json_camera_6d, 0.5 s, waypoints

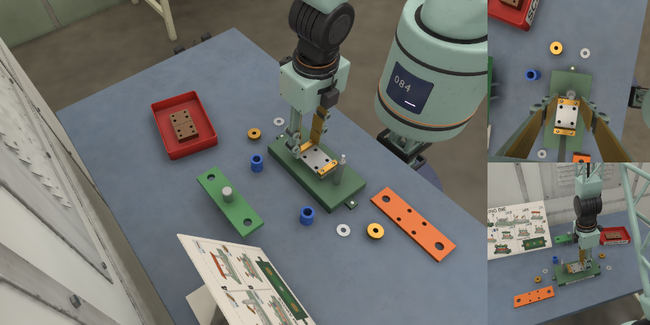R 154 -52 910, 6 59 81, 81 -50 30, 57. Base. Camera 790, -6 -58 -81
{"arm": {"position": [0.154, -0.052, 0.910], "rotation": [-0.581, -0.638, 0.505, 0.812, -0.499, 0.303], "gripper": 0.057}, "base": [0.000, 0.000, 0.000]}

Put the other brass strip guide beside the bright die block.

{"arm": {"position": [0.154, -0.052, 0.910], "rotation": [-0.582, -0.638, 0.505, 0.811, -0.500, 0.303], "gripper": 0.073}, "base": [0.000, 0.000, -0.001]}
